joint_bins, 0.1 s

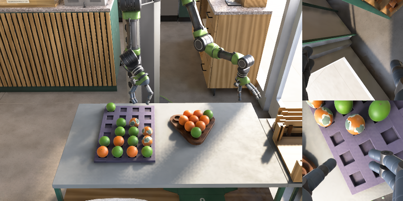R joints 38 1 127 35 -86 118, 480 -456 870, 32 -26 -91, -86 -48 -17, 54, tips 0 -37 145, 12 35 147, -12 35 147. L joints 0 25 72 0 -102 0, 687 221 704, 57 0 -82, -82 0 -57, 126, tips 0 75 145, 12 -74 147, -12 -74 147. Torso joints 510. Camera 1500 -1181 1781, -64 50 -59, 62 79 -1

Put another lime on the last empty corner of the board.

140 126 131 133 119 117 111 128 128 128 128 128 128 128 128 128 128 128 128 128 128 128 255 128 128 128 128 128 128 128 128 128 128
